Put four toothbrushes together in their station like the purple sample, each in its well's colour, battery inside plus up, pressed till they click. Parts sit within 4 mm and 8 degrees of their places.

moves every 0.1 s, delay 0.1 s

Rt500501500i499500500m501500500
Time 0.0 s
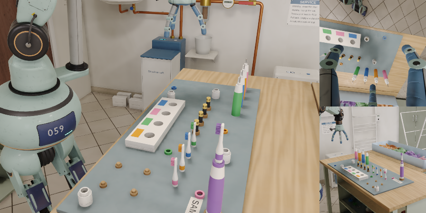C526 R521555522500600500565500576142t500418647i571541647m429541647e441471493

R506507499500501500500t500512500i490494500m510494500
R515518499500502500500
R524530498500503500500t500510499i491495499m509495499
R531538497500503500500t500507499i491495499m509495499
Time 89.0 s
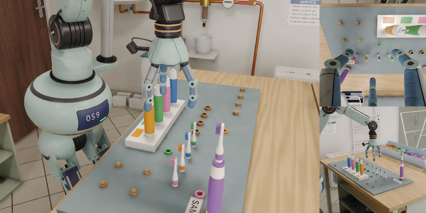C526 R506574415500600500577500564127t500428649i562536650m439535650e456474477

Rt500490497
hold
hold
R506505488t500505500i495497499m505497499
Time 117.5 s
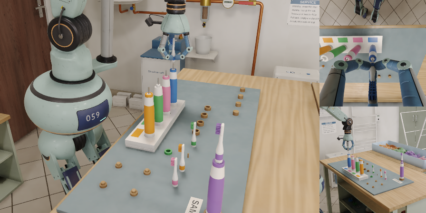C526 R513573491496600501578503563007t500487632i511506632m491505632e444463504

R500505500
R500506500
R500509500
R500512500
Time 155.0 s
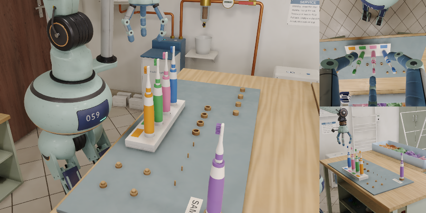C526 R490550479500600500580500559079t500453646i541524646m459524647e415460515

hold
hold
hold
hold
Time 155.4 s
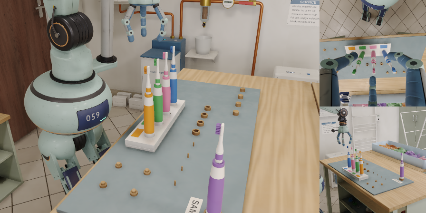C526 R490550479500600500580500559079t500452646i541524646m459524647e415460515

done
